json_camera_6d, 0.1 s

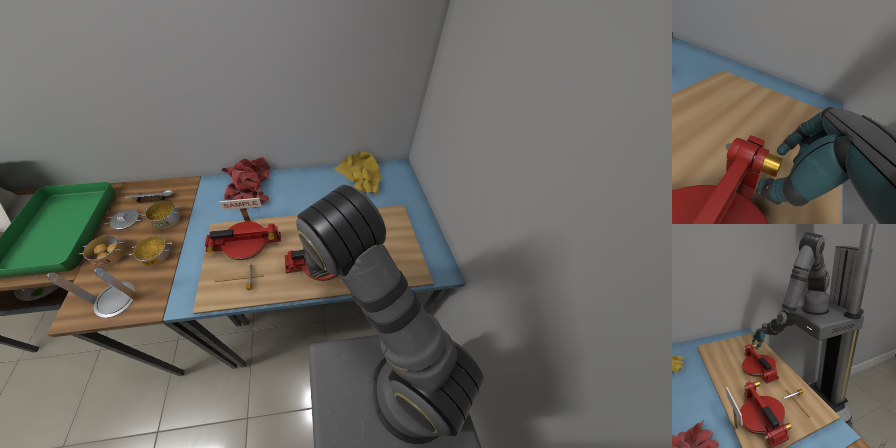R 59 94 821, -4 15 99, 100 -8 6, 20, tips 13 17 105, 13 62 106, 5 36 62. Base. Camera 776, 0 -62 -79
{"arm": {"position": [0.059, 0.094, 0.821], "rotation": [-0.085, -0.985, 0.147, 0.995, -0.078, 0.056], "gripper": 0.020, "thumb": [0.013, 0.017, 0.105], "index": [0.013, 0.062, 0.106], "middle": [0.005, 0.036, 0.062]}, "base": [0.000, 0.000, 0.000]}

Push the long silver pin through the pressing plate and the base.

{"arm": {"position": [0.058, 0.093, 0.816], "rotation": [-0.085, -0.985, 0.147, 0.995, -0.078, 0.056], "gripper": 0.020, "thumb": [0.013, 0.017, 0.105], "index": [0.013, 0.062, 0.106], "middle": [0.005, 0.036, 0.062]}, "base": [0.000, 0.000, 0.000]}
